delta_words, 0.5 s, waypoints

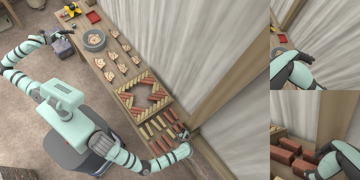R 313 1482 328, -40 77 50, 78 0 63, 18, tips 13 18 104, 13 61 105, 5 37 62. L -394 1021 801, 99 10 -10, -6 -38 -92, 81, tips 13 10 103, 18 -89 104, 3 -89 105. Base. Camera 2343, 0 92 40, 100 0 0

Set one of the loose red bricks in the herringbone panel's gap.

R down 16 tipaway 0 open 1t500500500i500500500m500500501 L right 0 tipaway 0 B500501500
